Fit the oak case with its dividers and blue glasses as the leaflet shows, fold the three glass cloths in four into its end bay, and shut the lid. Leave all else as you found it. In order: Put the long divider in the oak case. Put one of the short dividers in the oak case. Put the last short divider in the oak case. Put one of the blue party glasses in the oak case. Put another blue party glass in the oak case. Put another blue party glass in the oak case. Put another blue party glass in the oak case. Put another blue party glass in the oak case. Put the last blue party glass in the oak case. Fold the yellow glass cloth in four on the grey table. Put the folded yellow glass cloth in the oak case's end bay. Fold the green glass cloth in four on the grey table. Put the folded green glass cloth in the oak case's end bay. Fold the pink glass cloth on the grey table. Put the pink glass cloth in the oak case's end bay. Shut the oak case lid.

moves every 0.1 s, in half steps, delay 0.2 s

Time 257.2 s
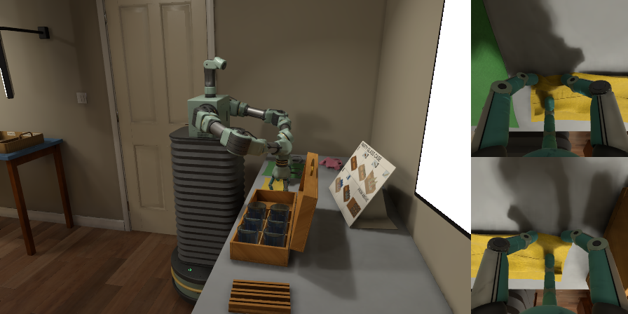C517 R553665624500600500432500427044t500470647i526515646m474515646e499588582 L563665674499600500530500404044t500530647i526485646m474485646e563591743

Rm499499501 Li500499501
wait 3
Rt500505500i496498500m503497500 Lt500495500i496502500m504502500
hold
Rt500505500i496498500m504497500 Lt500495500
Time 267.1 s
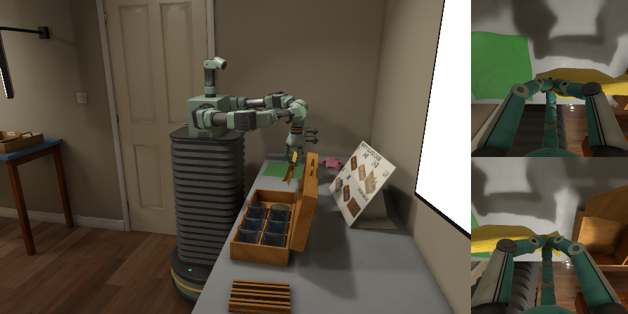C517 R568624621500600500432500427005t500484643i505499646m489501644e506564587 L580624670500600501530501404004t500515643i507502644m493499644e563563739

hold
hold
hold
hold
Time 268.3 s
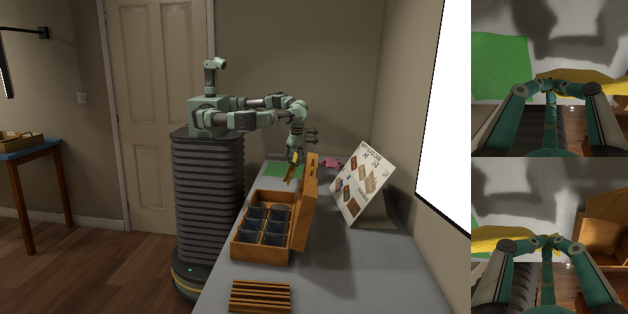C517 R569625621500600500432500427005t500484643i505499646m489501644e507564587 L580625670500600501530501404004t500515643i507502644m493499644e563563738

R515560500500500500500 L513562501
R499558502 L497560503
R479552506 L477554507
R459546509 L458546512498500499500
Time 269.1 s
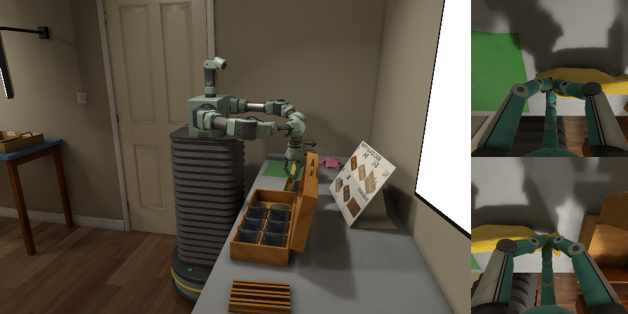C517 R565642622500600500432500427005t500484643i505499646m489501644e505574585 L576643671500600499530499405004t500515643i507502644m493499644e564575741

R432532517 L432532515
R432532517 L432532517
R432532517501500502500 L434532517
R434528517 L435530518
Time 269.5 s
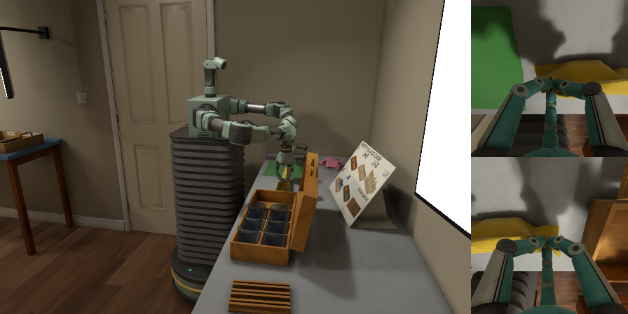C517 R556647624500600500432500427005t500484643i505499646m489501644e501577582 L567647673500600499530499405004t500515643i507502644m493499644e565578743

R436528516 L436528516501500502500e498536507
R438524515 L438526515
R442524514 L442524514
R447520513 L447522513
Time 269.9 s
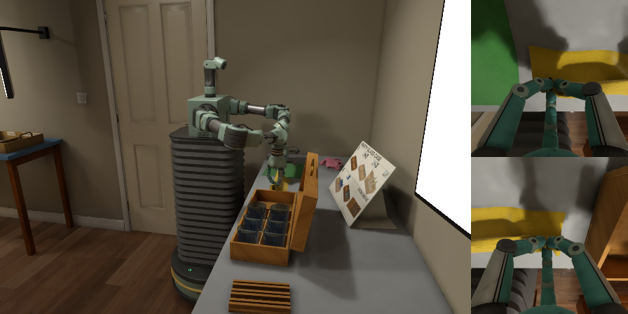C517 R545653626500600500432500427005t500484643i505499646m489501644e495581579 L556653676500600499530499405004t500515643i507502644m493499644e565584745

R453518511 L454518513
R463514510 L463514510
R475508507 L475508507
R485504504 L485504504
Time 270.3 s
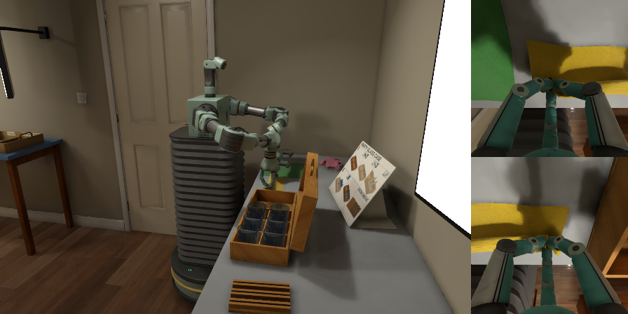C517 R538656628500600500432500427005t500484643i505499646m489501644e492582578 L549656677500600499530500405004t500515643i507502644m493499644e564587745

hold
L495498504
hold
R499496502
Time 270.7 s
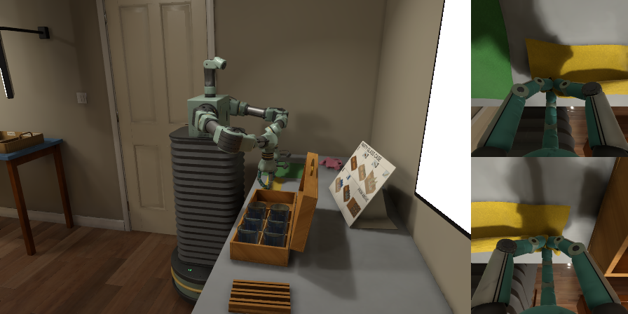C517 R536657628500600500432500427005t500484643i505499646m489501644e490583577 L547657678500600499530500405004t500515643i507502644m493499644e564588745

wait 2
R497498503499500496500 L497500503499500496500
R491502505498500492500 L493502504498500492500
R483508505498500486500 L485508504498500486500
R475514507496500480500 L477512507496500480500
R471516506495500476500 L469516509495500476500
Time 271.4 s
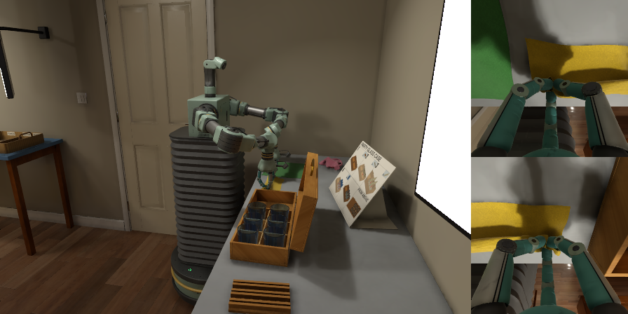C517 R536657628501600500432501427005t500484643i505499646m489501644e490584577 L547658678501600499530499405004t500515643i507502644m493499644e564588745

R467518507495500476500 L467518509495500476500
R469516509495500483500 L470518511497500482500
R473514508497500488500 L476516509499500488500
R481510507 L481512507
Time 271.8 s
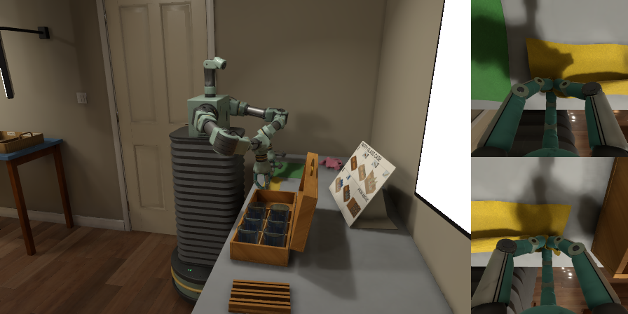C517 R531660629514599497433507427005t500484643i505499646m489501644e483587575 L542661679514599497529493405004t500515643i507502644m493499644e563589743

R487506506 L487506506
hold
R494500502 Lm531514474
Lt500480488
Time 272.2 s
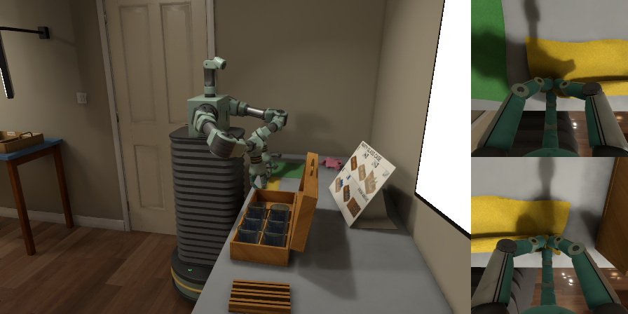C517 R529662630517598496433509426005t500484643i505499646m489501644e482588575 L540663679517598496529491405004t500515643i507502644m493500644e563590742

hold
R499498502
hold
hold
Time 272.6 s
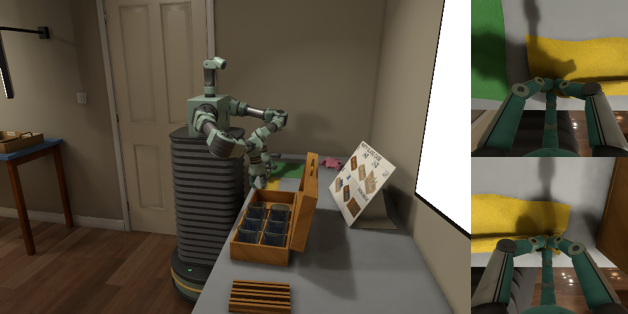C517 R528663630517598496433509426005t500484643i505499646m489501644e482588575 L540663680517598497529492405004t500515643i507503644m493500644e563590741

hold
Rt500517491i471487474m529489479 Lt500483490i473509478m528512478
R498496501t500505497i489497490m513498492 Lt500495497i489499492m511503492
Rt500491502i512511499m493510500 L499496502498500501500t500509502i511487501m490490501
R498494501t500486503i521516501m485514502 Lt500515503i519483502m482486502
Rt500484504i523517502m482515503 Lt500517504i521482504m479485503
R501494502t500491502i516510502m487509503 L498496501t500509502i514490503m486491502
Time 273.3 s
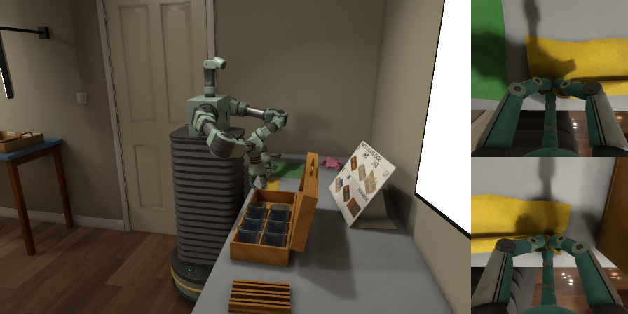C517 R528663630517598496433509426019t500478645i512506644m485508644e482588575 L540663680517598496529491405019t500522645i514494644m486493645e563590742

Rt500498501i506503501m495503501 Li505497501m495497501
Ri500500501 L498496501t500499500
R499496502i499499500m501499500 Li499501500
hold
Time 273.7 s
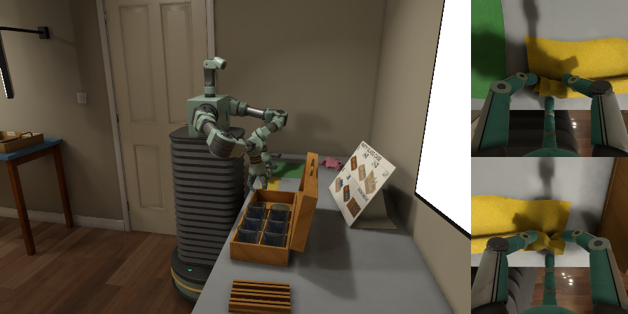C517 R528662630517598496433509426045t500470647i527515647m474516647e482588575 L540662679517598496529491405045t500530647i526485647m474485647e563590742

hold
R499492502501500502500 L499492502501500502500
R501488502499500504500 L499486502502500506500
R502478501501500510500 L503476503503500512500
R505468503502498516500 L505466505502500516500
R509456504504500520500 L512452505504500520500
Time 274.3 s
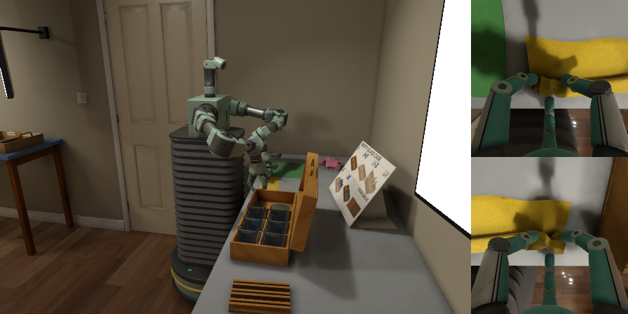C517 R528661630516599496433508427044t500470647i526515647m474515647e482587575 L540661679515599496529492405044t500530647i526485647m474485647e563590742

R516444506504500522500 L521444509504500522500
R527434509504500520500 L536434511504500520500
R539430512504500515500 L550432515504500515500
R546430516 L559432517
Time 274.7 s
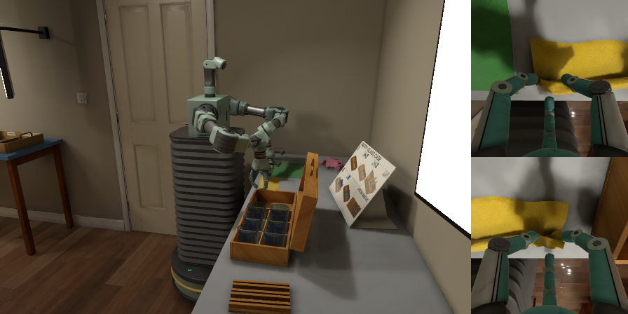C517 R530655630506600498432503426044t500470647i526515647m474515647e485584575 L542655680505600499530497405044t500530647i526485647m474485647e564587745

R548436516 L561438518501500504500
R541450513 L550452515
R530464510 L537466512
R517478508 L519480507
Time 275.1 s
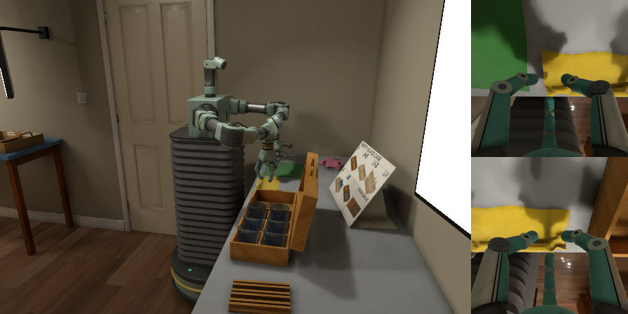C517 R537645632500600500432500427044t500470647i526515647m474515647e492578578 L551645682500600500530500405044t500530647i526485647m474485647e566579750

hold
hold
L499496502
hold
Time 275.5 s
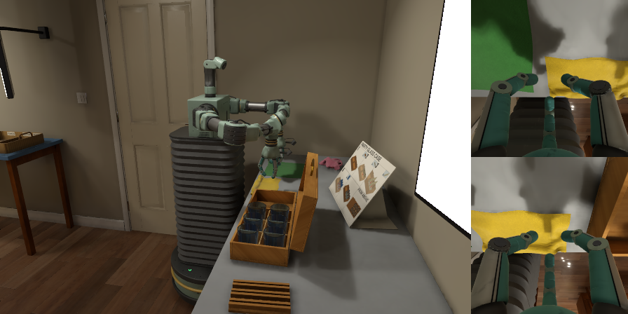C517 R540641633500600500432500427044t500470647i526515647m474515647e495576579 L554642683500600500530500405044t500530647i526485647m474485647e567576752

hold
R497500505t500497500i502502500m497501500 L501498512
R494502510 L507498523
R491506519 L516498543
R487508529 L524498564
R484512540 L535498586
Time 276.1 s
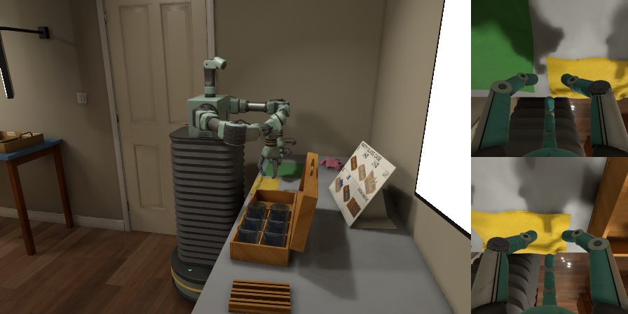C517 R540642633500600500432500427048t500468647i527516647m472516647e495576579 L555642684500600500530500405044t500530647i526485647m474485647e567576753

R482516547 L540498603
R478522554 L544498612
R477526558 L545498614e493498614
R476528557e536522525 L545498614e488500613
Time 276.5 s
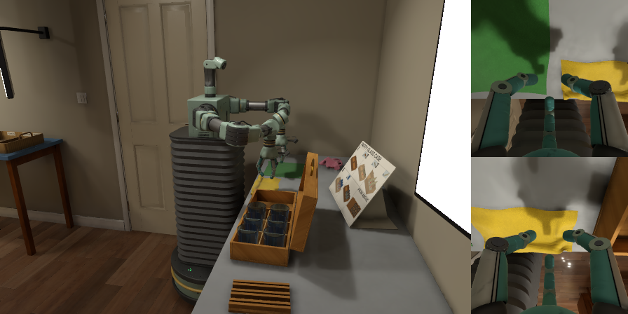C517 R538644638500600500432500427050t500467647i528517647m471516647e498578581 L560642695500600500530500405044t500530647i526485647m474485647e568575765

R478528554 L545500614
R480528547 L543502615
R482530540 L543506615
R485530533 L539512616
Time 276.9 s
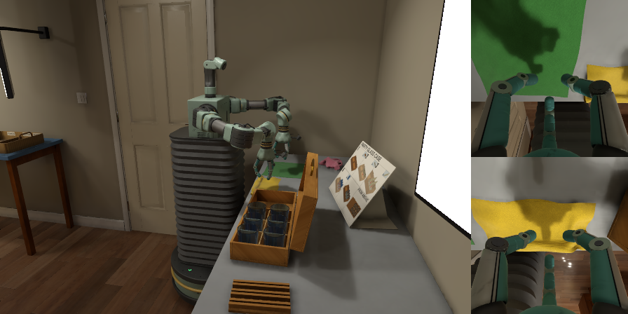C517 R535649647500600500432500427050t500467647i528517647m471516647e505582585 L568642715500600500530500405044t500530647i526485647m474485647e565574787

R487530527 L539516616
R489528522 L537518616
R491526519 L536518612
R492522517 L534516605
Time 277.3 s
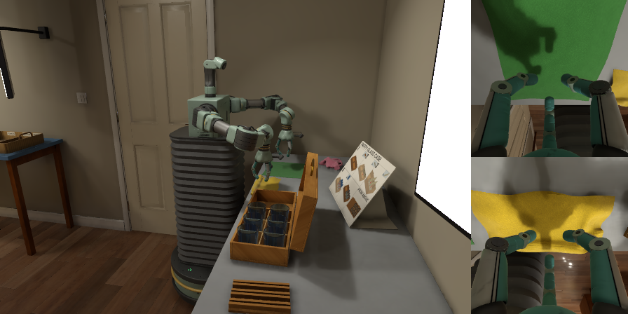C517 R533654652500600500432500427050t500467647i528517647m471516647e508586588 L575644733500600500530500405044t500530647i526485647m474485647e560574803

R493516512 L529514594
R494512508 L522512571
R495506505 L514508550
L508504527
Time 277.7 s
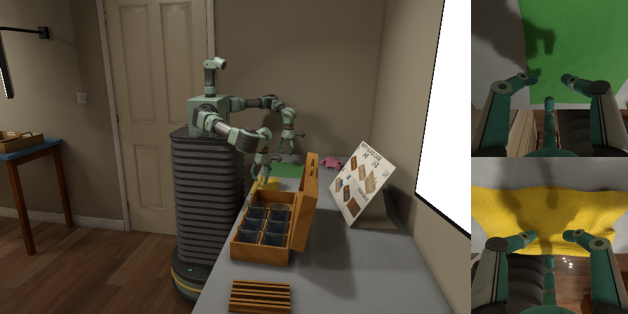C517 R532658655500600500432500427050t500467647i528517647m471516647e509589590 L581647749500600500530500405044t500530647i526485647m474485647e554575814

R498500501
hold
L498496501
hold
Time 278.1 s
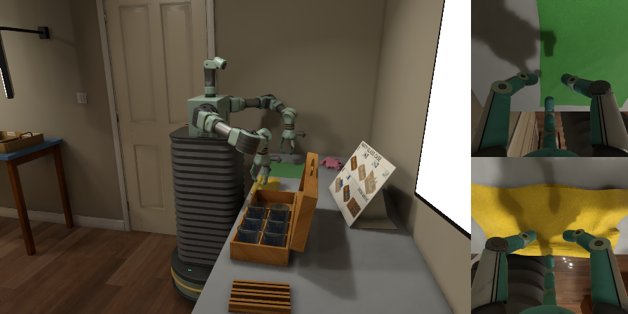C517 R532659656500600500432500427050t500467647i528517647m471516647e509589590 L582648754500600500530500405044t500530647i526485647m474485647e552575817

hold
hold
hold
R498498499 L497496497
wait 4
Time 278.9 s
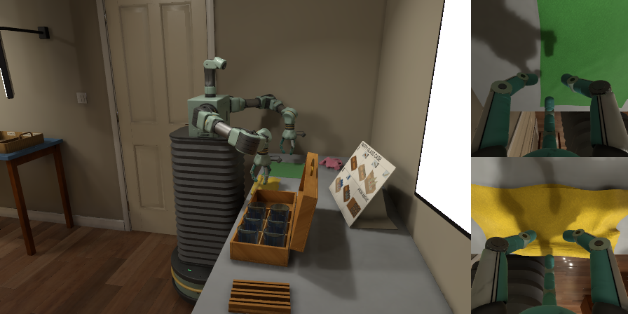C517 R532659655500600500432500427050t500467647i528517647m471516647e509589590 L582648754500600500530500405044t500530647i526485647m474485647e553575816

Rm490506500
Rm483510502
Rm482510501
Rm482510500
Rm483510498
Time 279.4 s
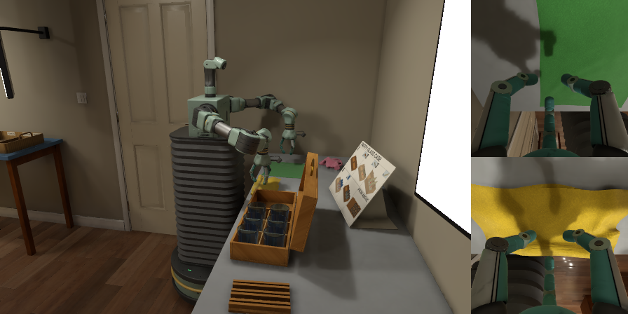C517 R532659655500600500432500427056t500467647i528517647m464521647e509589590 L582648754500600500530500405044t500530647i526485647m474485647e553575816

hold
hold
hold
hold
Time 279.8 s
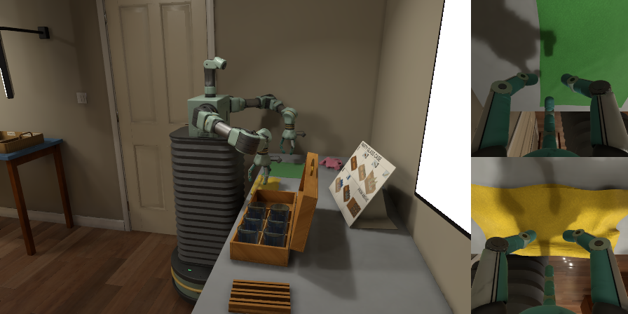C517 R532659655500600500432500427071t500467647i528517647m443532647e509589590 L582648754500600500530500405044t500530647i526485647m474485647e553575816

R498502499
R498506499
R498514499
R498518499501500502500
R498524501
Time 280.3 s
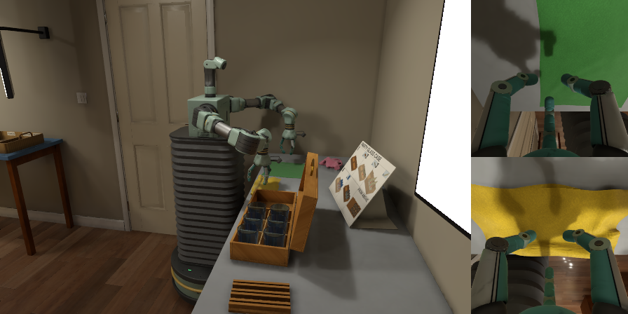C517 R532659655500600500432500427073t500467647i528517647m441534646e509590590 L582648754500600500530500405044t500530647i526485647m474485647e553575816

R498526501
R498524501
R498518499
R498512499
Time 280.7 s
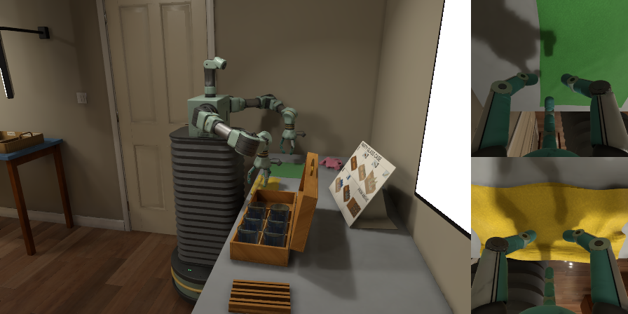C517 R532663655499600500432500427073t500467647i528517647m441534646e509593590 L582648754500600500530500405044t500530647i526485647m474485647e553575816

R498508499
hold
hold
hold
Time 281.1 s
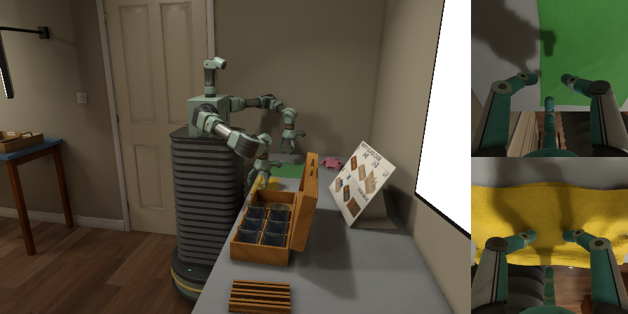C517 R532665655500600500432500426073t500467647i528517646m441534646e508593590 L582648754500600500530500405044t500530647i526485647m474485647e553575816

Rt500515500i492495501
L498498499
Ri492494501
Ri491494500
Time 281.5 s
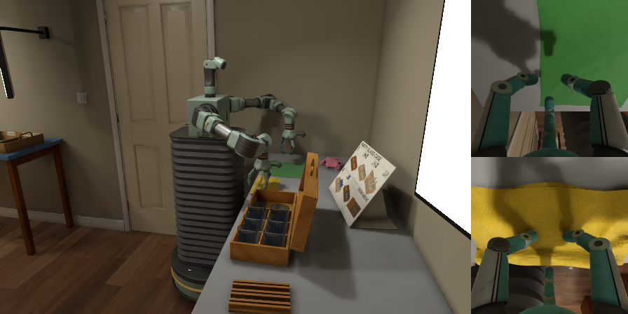C517 R532665655500600500432500426067t500474647i526516647m441534646e508593590 L582648754500600500530500405044t500530647i526485647m474485647e553575816

hold
hold
hold
hold
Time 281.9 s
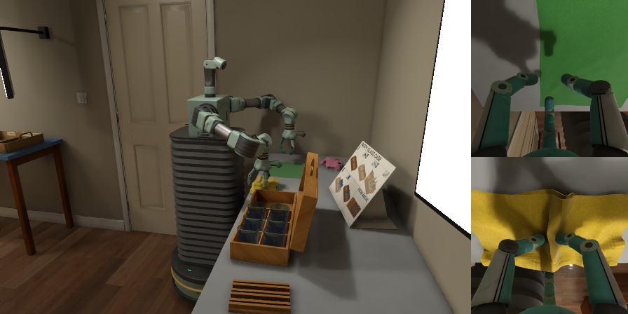C517 R532665655500600500432500427054t500482647i516509647m441534646e508593590 L582648754500600500530500405044t500530647i526485647m474485647e553575816

hold
Rt500518495i486492494
hold
Rt500517494i487492493
Ri489492494
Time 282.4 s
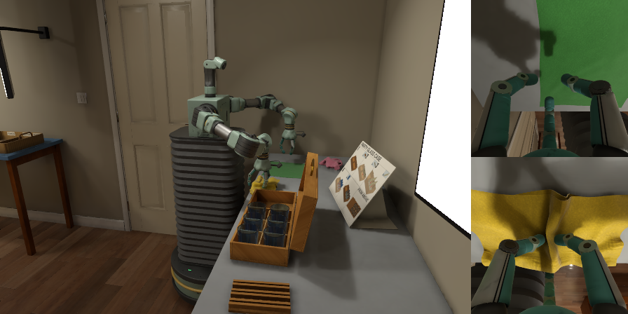C517 R532665655500600500432500427050t500485646i513508646m441534646e508593590 L582648754500600500530500405044t500530647i526485647m474485647e553575816

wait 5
R498498501
R498494501
R500488500
R501482498
R501476498
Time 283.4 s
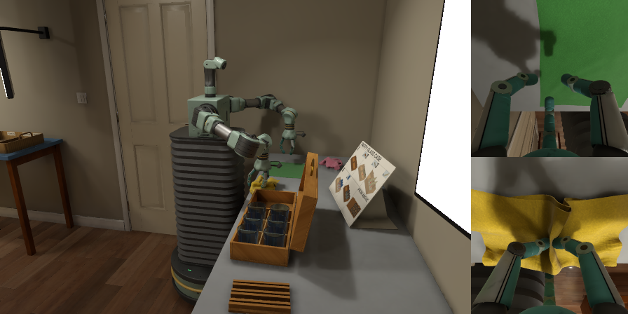C517 R532665655499600500432500426041t500494645i508508645m441534646e508594590 L582648754500600500530500405044t500530647i526485647m474485647e553575816

R503470497498500499500
R504466499
R508460498
R512452497
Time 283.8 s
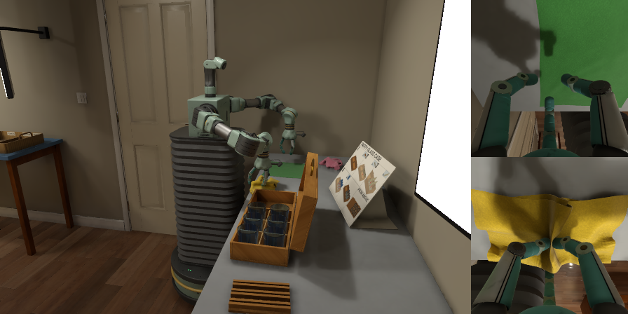C517 R532663655499600500432500427041t500494645i508508645m441534646e509592590 L582648754500600500530500405044t500530647i526485647m474485647e553575816

R515444494
R518436491
R520430490
R521428488
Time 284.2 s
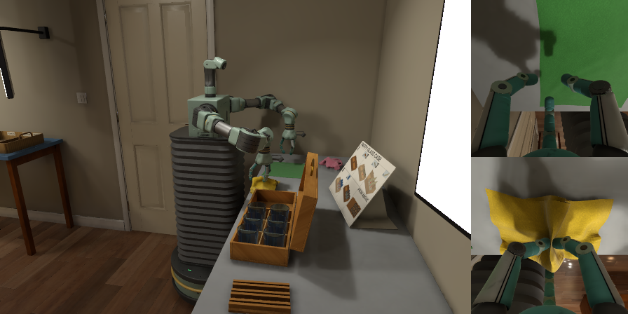C517 R534655654500600499432499426041t500494645i508508645m441534646e510586590 L582648754500600500530500405044t500530647i526485647m474485647e553575816

R521428486
R521432479
R521438471
R522444461
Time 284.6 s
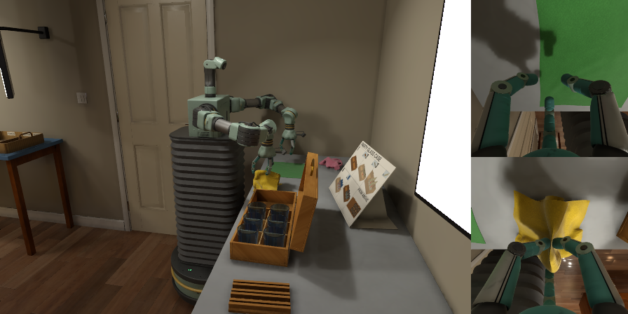C517 R538644652500600499432499427041t500494645i508508645m441534646e510578589 L582648754500600500530500405044t500530647i526485647m474485647e553575816

R522450452
R524452445
R523454442
R523454442
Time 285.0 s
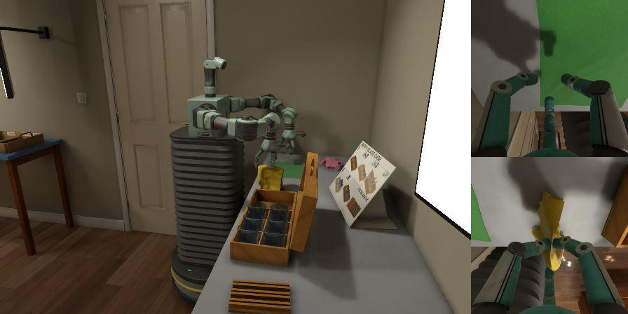C517 R541636647500600499432499427041t500494645i508508645m441534646e507574586 L582648754500600500530500405044t500530647i526485647m474485647e553575816

R521456442
R520460446
R517464451
R514472463
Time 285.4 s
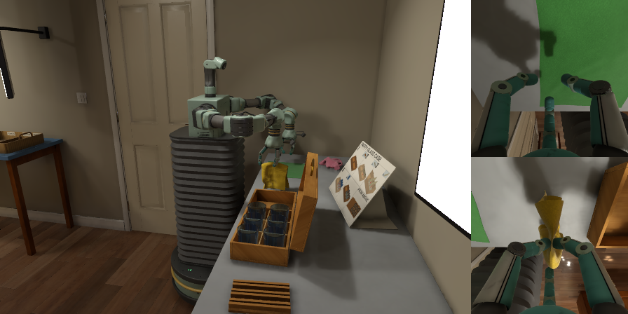C517 R546629637500600499432499427041t500494645i508508645m441534646e501568582 L582648754500600500530500405044t500530647i526485647m474485647e553575816

R509480474
R504488486
hold
hold
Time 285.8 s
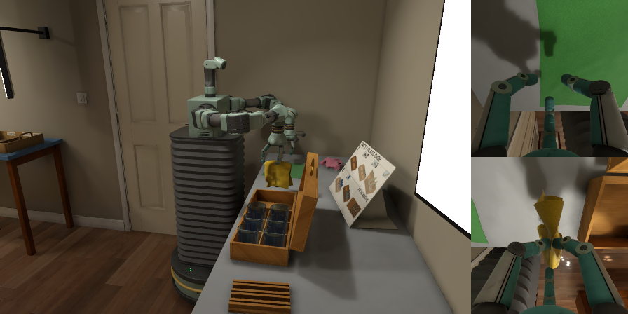C517 R548625631500600499432499427041t500494645i508508645m441534646e498565581 L582648754500600500530500405044t500530647i526485647m474485647e553575816

hold
hold
hold
hold
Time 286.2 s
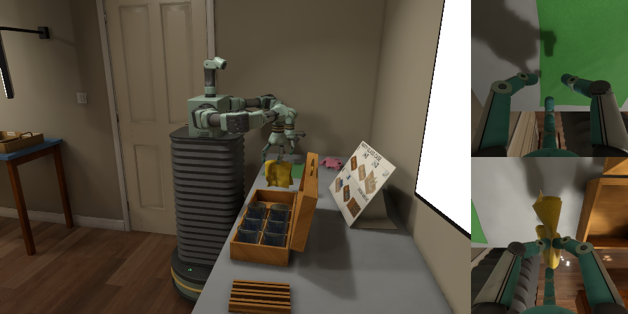C517 R548624630500600499432499427041t500494645i508508645m441534646e498565581 L582648754500600500530500405044t500530647i526485647m474485647e553575816

hold
hold
hold
hold
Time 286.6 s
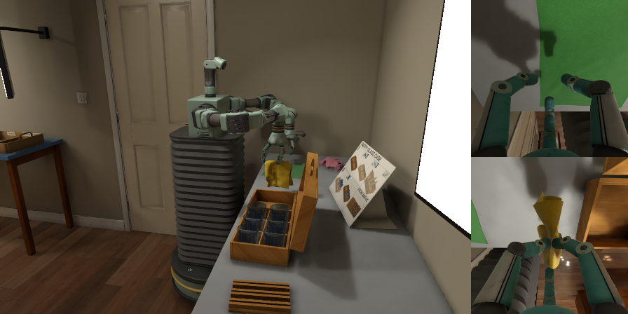C517 R548624630500600499432499427041t500494645i508508645m441534646e498565581 L582648754500600500530500405044t500530647i526485647m474485647e553575816

hold
hold
hold
hold
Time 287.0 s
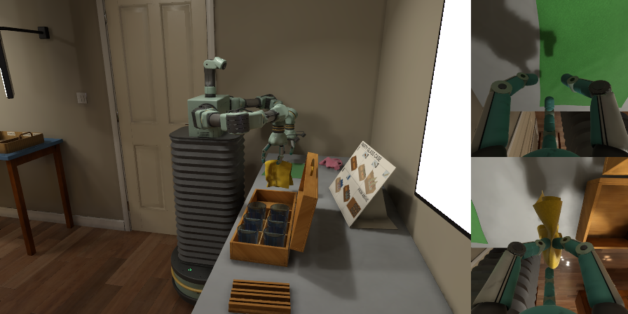C517 R548624631500600499432499427041t500494645i508508645m441534646e498565581 L582648754500600500530500405044t500530647i526485647m474485647e553575816

hold
hold
hold
hold
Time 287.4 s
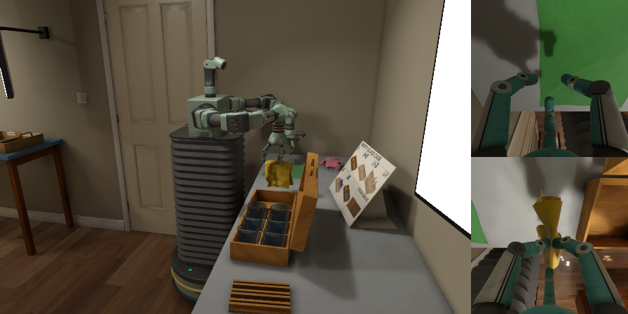C517 R548624631500600499432499427041t500494645i508508645m441534646e498565581 L582648754500600500530500405044t500530647i526485647m474485647e553575816

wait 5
R496500495
R494502485
R491508469
R491514455
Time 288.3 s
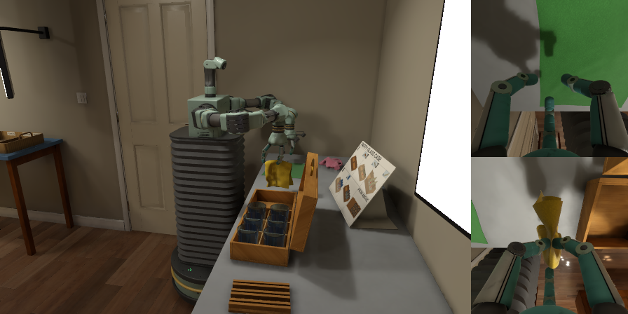C517 R548625630500600499432499426041t500494645i508508645m441534646e498565581 L582648754500600500530500405044t500530647i526485647m474485647e553575816

R488520437502500499500
R488524427
R483526419
R483528419
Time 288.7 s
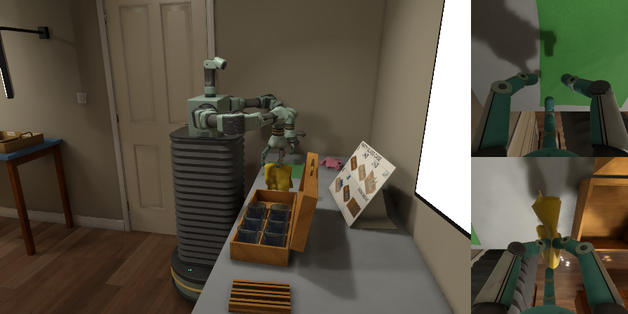C517 R547628621500600500432500427041t500494645i508508645m441534646e492567578 L582648754500600500530500405044t500530647i526485647m474485647e553575816

R483528419
R485526423
R483524426
R482522428
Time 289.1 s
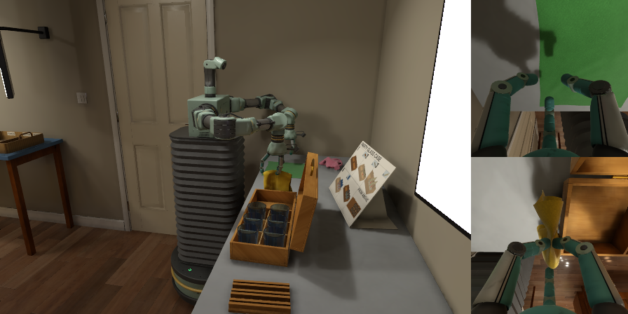C517 R545632610500600500432500426041t500494645i508508645m441534646e485569575 L582648754500600500530500405044t500530647i526485647m474485647e553575816

R482522430
R483522432
R483524434502502499500
R485526438506502498500
